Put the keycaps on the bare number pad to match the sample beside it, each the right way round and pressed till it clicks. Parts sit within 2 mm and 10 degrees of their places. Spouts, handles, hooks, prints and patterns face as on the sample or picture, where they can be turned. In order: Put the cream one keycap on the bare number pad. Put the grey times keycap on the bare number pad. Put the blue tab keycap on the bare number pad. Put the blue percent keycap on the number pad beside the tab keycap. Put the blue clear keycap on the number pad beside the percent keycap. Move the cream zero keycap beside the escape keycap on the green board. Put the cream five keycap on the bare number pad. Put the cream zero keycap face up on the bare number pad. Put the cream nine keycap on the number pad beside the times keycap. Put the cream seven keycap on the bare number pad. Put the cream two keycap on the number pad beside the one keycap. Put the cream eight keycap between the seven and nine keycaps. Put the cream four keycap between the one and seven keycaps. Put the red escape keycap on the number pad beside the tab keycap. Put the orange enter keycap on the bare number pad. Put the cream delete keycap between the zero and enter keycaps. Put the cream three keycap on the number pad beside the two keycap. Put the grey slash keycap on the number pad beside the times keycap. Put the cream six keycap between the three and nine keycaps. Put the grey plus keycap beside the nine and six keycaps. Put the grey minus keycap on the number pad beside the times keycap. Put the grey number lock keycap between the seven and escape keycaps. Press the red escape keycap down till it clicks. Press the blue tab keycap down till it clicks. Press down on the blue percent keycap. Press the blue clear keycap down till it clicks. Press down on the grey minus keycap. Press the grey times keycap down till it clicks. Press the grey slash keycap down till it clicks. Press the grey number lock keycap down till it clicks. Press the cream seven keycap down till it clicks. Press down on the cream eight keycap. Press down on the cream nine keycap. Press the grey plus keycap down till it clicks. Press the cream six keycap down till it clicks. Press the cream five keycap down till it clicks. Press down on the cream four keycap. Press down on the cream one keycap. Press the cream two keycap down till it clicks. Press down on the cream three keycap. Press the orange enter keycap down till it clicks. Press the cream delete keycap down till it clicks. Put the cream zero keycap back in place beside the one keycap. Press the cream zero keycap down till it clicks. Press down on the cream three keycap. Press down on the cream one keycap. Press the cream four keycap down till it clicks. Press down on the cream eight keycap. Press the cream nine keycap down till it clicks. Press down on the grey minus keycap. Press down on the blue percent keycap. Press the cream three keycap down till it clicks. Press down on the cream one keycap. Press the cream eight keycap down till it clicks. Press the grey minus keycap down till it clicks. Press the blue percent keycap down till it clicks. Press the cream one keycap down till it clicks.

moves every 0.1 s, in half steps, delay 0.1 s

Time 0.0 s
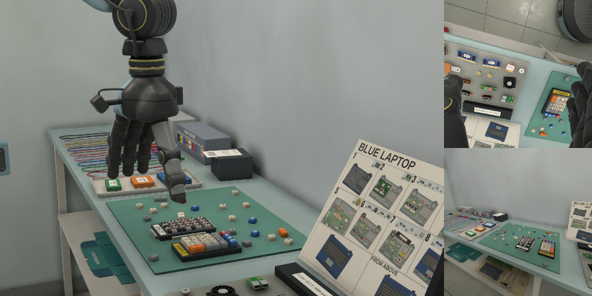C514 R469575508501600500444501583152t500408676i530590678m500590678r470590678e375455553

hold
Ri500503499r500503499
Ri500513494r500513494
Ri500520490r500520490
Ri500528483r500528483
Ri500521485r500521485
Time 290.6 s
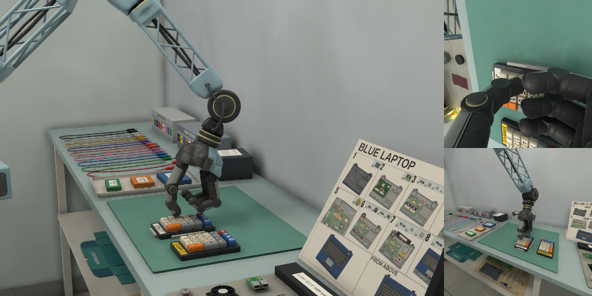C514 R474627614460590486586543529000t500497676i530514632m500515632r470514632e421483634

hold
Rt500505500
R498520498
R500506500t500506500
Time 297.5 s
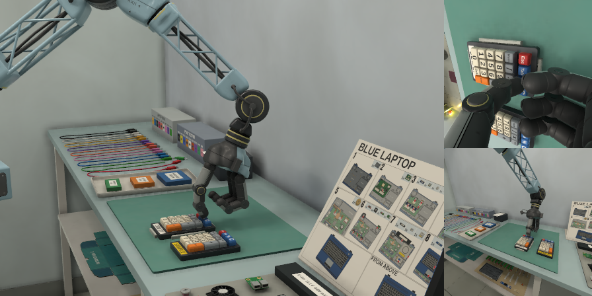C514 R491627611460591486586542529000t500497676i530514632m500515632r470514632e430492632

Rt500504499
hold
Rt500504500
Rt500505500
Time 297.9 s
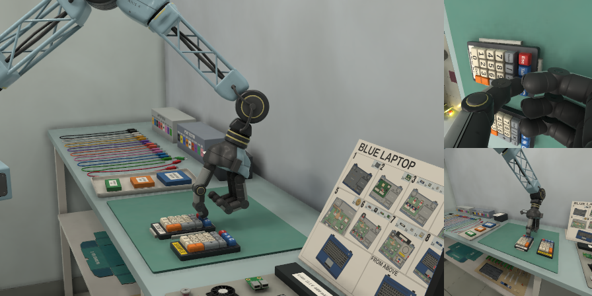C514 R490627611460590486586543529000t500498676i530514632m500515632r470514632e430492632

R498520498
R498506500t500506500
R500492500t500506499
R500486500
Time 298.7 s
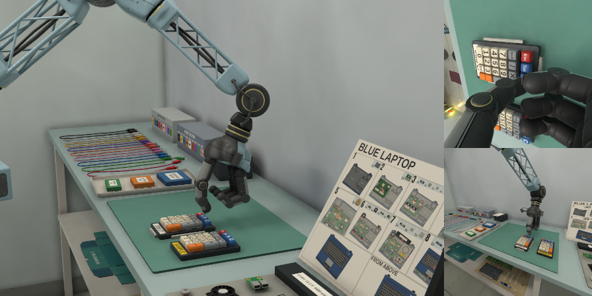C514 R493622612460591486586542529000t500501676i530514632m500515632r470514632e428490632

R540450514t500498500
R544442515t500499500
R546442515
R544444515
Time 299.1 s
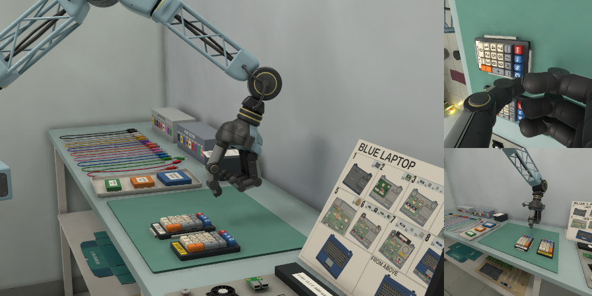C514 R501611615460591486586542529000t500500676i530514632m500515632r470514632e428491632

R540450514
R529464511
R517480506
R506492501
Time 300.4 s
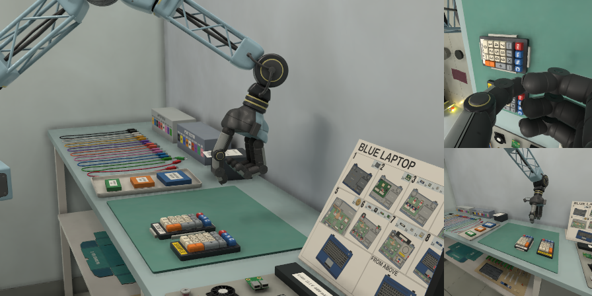C514 R496610613460591486586542529000t500500676i530514632m500515632r470514632e426487631

R420550471
R420550473
R427546474
R435540477
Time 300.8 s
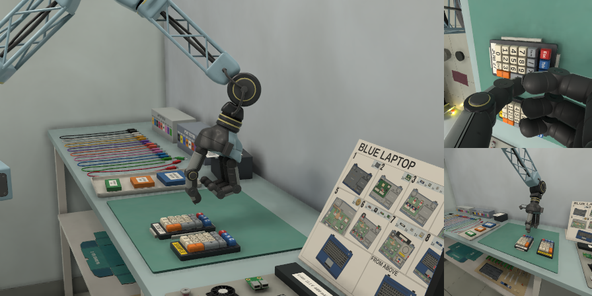C514 R480620607460591486586542529000t500500676i530514632m500515632r470514632e421482630

R454530483
R473518491
R490510497
R496508498
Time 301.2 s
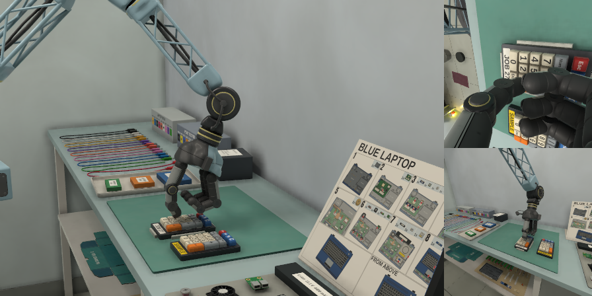C514 R473625605460591486586542529000t500500676i530514632m500515632r470514632e420481629

R500504500
hold
hold
hold
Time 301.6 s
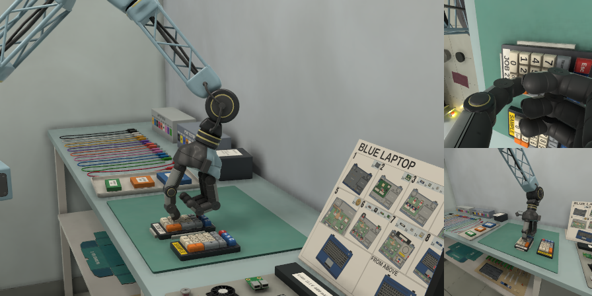C514 R473626605460591486586542529000t500500676i530514632m500515632r470514632e420481629

R500506500
R500514500
R498518500
R498520498
R498526498
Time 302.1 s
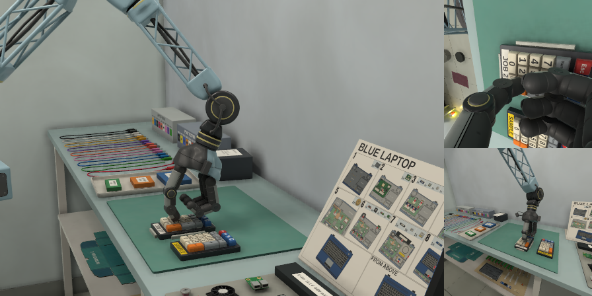C514 R473627604460591486586542529000t500499676i530514632m500515632r470514632e421482629

R498528498
hold
R496528498t500503500
hold
Rt500504501
R498524500t500504501
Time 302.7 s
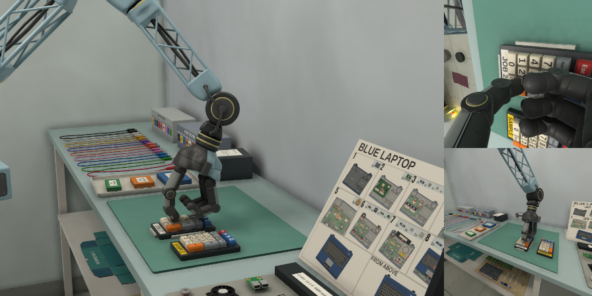C514 R473627604460590486586543529000t500498675i530514632m500515632r470514632e422483629

R498510500t500505501
R498494500
R498490502
R497488508
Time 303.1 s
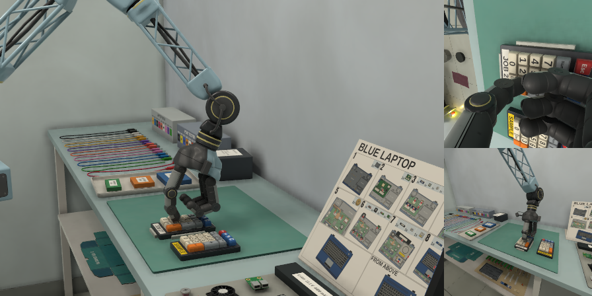C514 R473626605460591486586542529000t500502676i530514632m500515632r470514632e420482629

R492490521t500499500e490492515
R487496532t500498500e490492521
R486502536
R487504532t500498500
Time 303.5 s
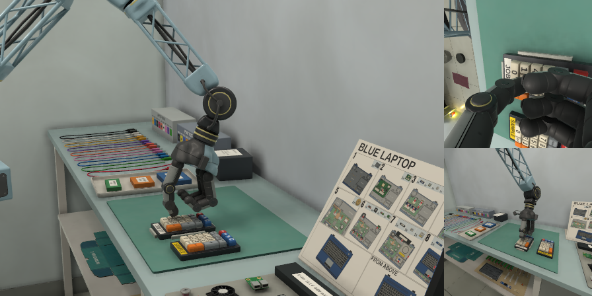C514 R471625610460591486586542529000t500501676i530514632m500515632r470514632e418480633

R492502519
hold
R500500500
hold
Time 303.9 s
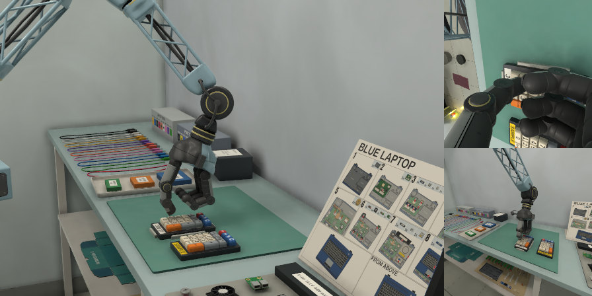C514 R470625613460591486586542529000t500500676i530514632m500515632r470514632e418480634

R500502500
R500508500
R500516500
R500520500
R500522500
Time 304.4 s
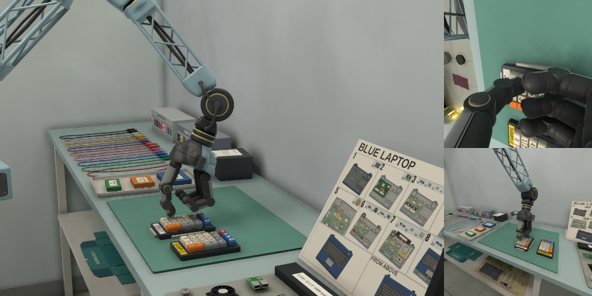C514 R470627613460591486586542529000t500499676i530514632m500515632r470514632e419481634

R498526498
R498528500t500504499
hold
hold
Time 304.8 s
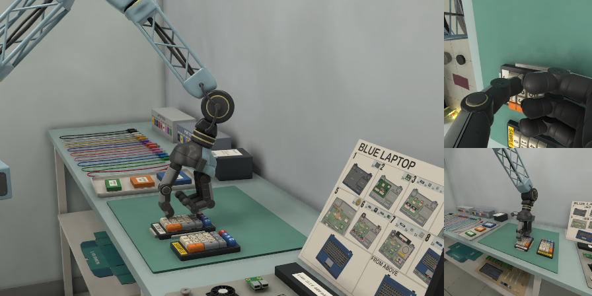C514 R470627613459590486586543529000t500496676i530514632m500515632r470514632e420481634

Rt500506499
R498516498
R500500500t500507499
R502490500t500508499
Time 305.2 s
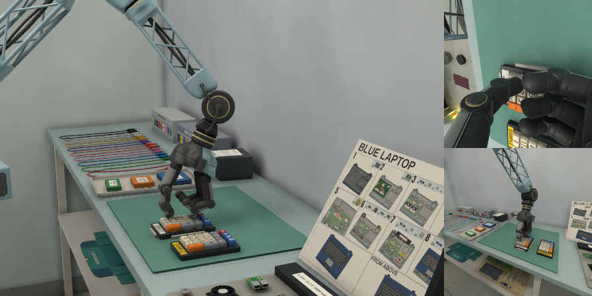C514 R470627613459590486585543529000t500496677i530514632m500515632r470514632e419481634

R506486499t500508498
R516490498t500503499
R532494496t500498500
R542500495
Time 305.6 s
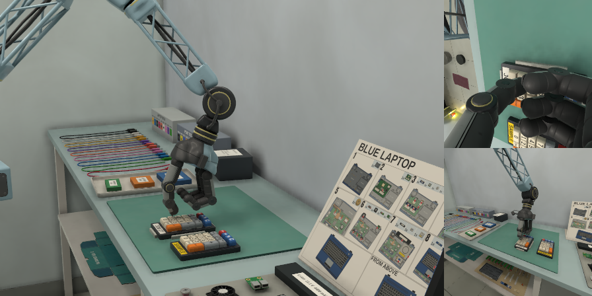C514 R473625612460591486586542529000t500503676i530514632m500515632r470514632e419481633

R542504495
R530504497
Rt500499500
hold
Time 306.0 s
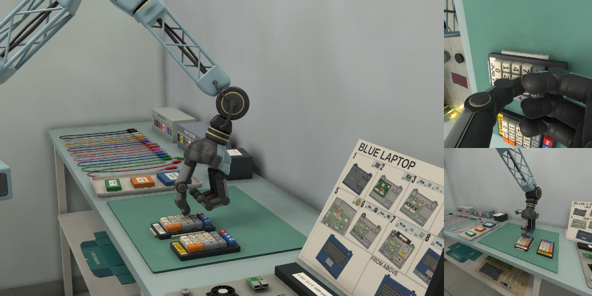C514 R480625612460590486586543529000t500501676i530514632m500515632r470514632e423485633

hold
R500506500
R500514500
R500520500
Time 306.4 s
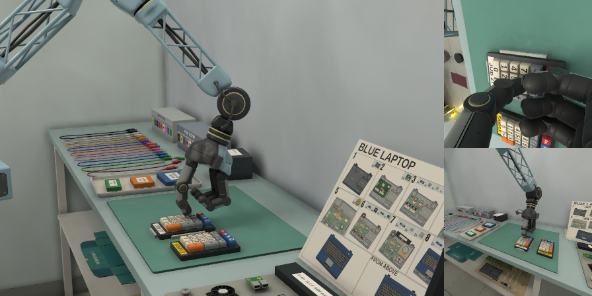C514 R480626612460591486586542529000t500500676i530514632m500515632r470514632e424485633

R500522500
R498526500
R496528500t500502500
R496528498t500503500
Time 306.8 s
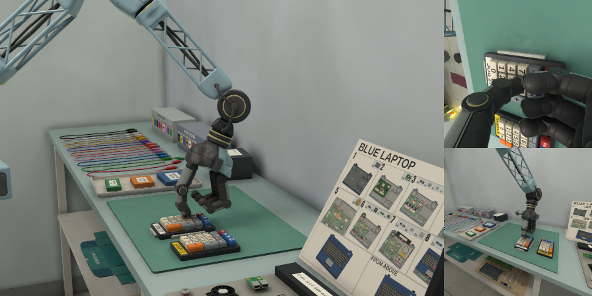C514 R480627612460591486586542529000t500498676i530514632m500515632r470514632e424486633

Rt500504500
hold
Rt500505500
hold
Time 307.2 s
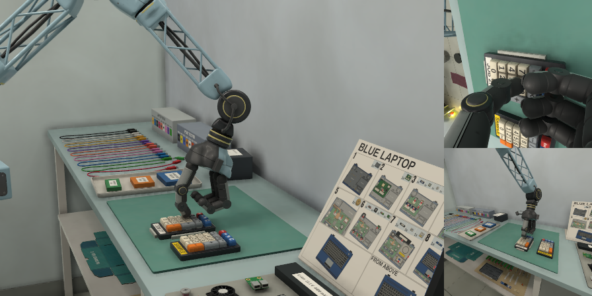C514 R480627612460591486586543529000t500498676i530514632m500515632r470514632e424486633

Rt500506500
R498516500
R498498500t500506500
R500490498
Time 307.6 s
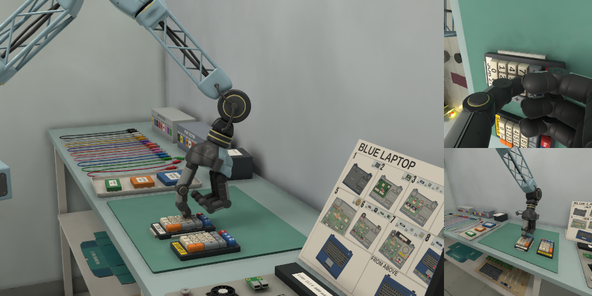C514 R480626612460590486586543529000t500501676i530514632m500515632r470514632e424486633

R504488496
R517490486t500499500
R530496477t500497500
R535500472
